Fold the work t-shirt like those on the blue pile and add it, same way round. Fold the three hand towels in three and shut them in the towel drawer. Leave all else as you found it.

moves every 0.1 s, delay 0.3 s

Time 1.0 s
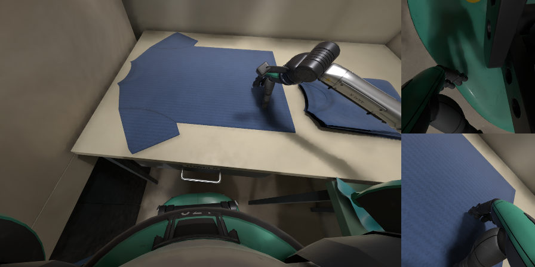C561 R555596340500600500493500600096t515488623i521606624m504606625r487607622l472604602e617557254 L460732177554553435528416454096t515513623i521394624m504394625r487393622l472395602e439602200 E496551

hold
E491496
E467487
E433474
E398460
E373451
E363447
E370449
E393458
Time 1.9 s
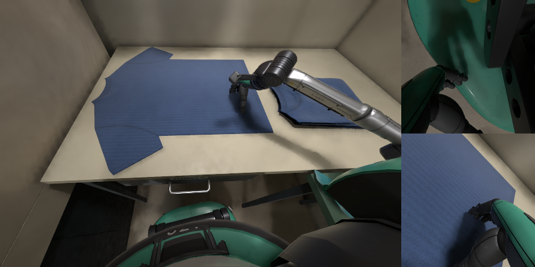C556 R530598348500600499473500596096t515488623i521606624m504606625r487607622l472604602e608559277 L471734169567553448537416461096t515513623i521394624m504394625r487393622l472395602e446604187 E484547

E428472
hold
hold
hold
hold
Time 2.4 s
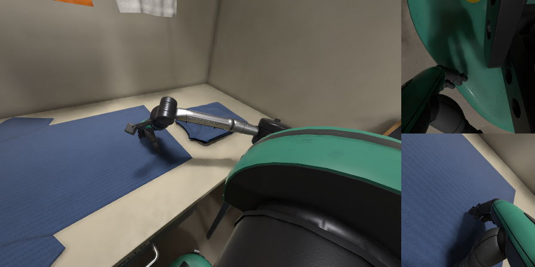C539 R454605342500600499422500563096t515488623i521606624m504606625r487607622l472604602e559566329 L510741162584553496553416489096t515513623i521394624m504394625r487393622l472395602e479611162 E449533

hold
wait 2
E511494
E536481
E570463
E604445
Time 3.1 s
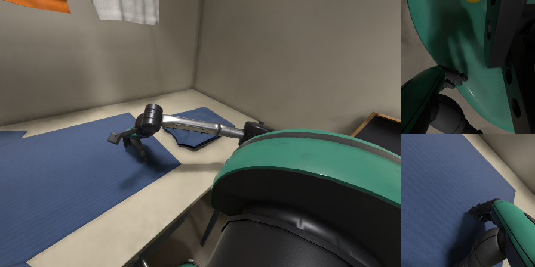C537 R448606339500600499419500558096t515488623i521606624m504606625r487607622l472604602e553567332 L514742162585553501553416492096t515513623i521394624m504394625r487393622l472395602e482612161 E446532

E629432
E641426
E636429
E616439
E583456
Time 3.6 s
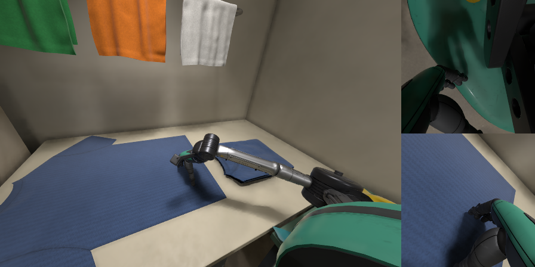C527 R501611349500600499451500587096t515488623i521606624m504606625r487607622l472604602e594572299 L487746161577553465545416471096t515513623i521394624m504394625r487393622l472395602e458616173 E471518

hold
hold
hold
hold
hold
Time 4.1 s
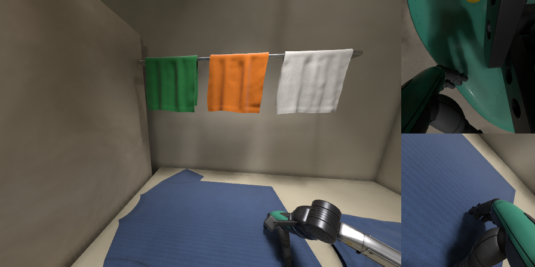C513 R560617333500600500498500600096t515488623i521606624m504606625r487607622l472604602e618578245 L458752175551553433526416453096t515513623i521394624m504394625r487393622l472395602e438622199 E499503

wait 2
E506504
E526515
E558532
E593551
E622567
E639576
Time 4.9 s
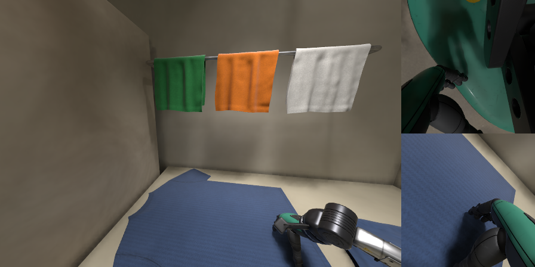C514 R567616329500600500504500600096t515488623i521606624m504606625r487607622l472604602e619577238 L455752177547553430523416451096t515513623i521394624m504394625r487393622l472395602e437622203 E503504

E642578
E631572
E606558
E570539
hold
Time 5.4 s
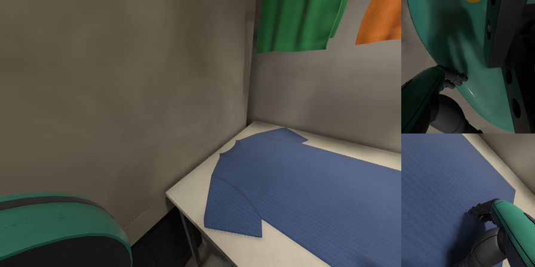C532 R615608268499600500562500578096t515488623i521606624m504606625r487607622l472604602e603569163 L435744212496553416490416447096t515513623i521394624m504394625r487393622l472395602e436614243 E539525

hold
hold
hold
hold
hold
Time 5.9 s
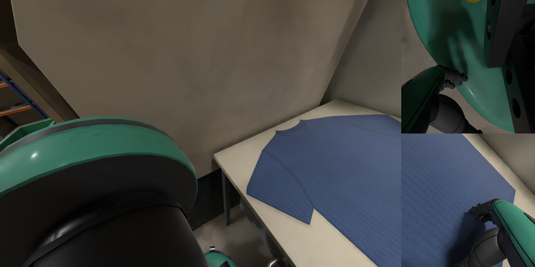C540 R624605231499600500583500556096t515488623i521606624m504606625r487607622l472604602e580565135 L435740232471553421474416453096t515513623i521394624m504394625r487393622l472395602e445610262 E557534

hold
E492503
E472509
E443519
E410531
E381541
E357549
E341555
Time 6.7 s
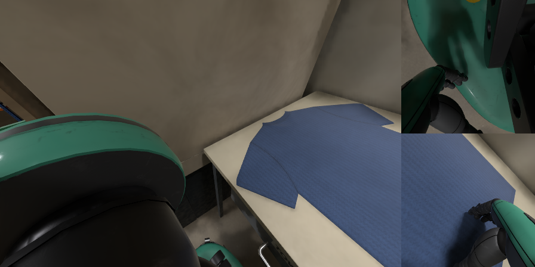C543 R622603247499600500575500566096t515488623i521606624m504606625r487607622l472604602e591564146 L435739224481553418480416450096t515513623i521394624m504394625r487393622l472395602e441609255 E550537

E333558
E333557
E343554
E360548
E385540
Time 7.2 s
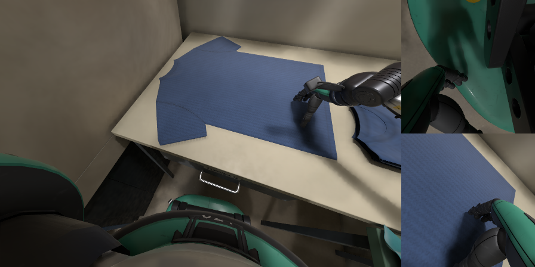C562 R573596329499600500509500600096t515488623i521606624m504606625r487607622l472604602e620557235 L453731184543553427520416450096t515513623i521394624m504394625r487393622l472395602e436602210 E506552

E416529
E449517
hold
hold
hold
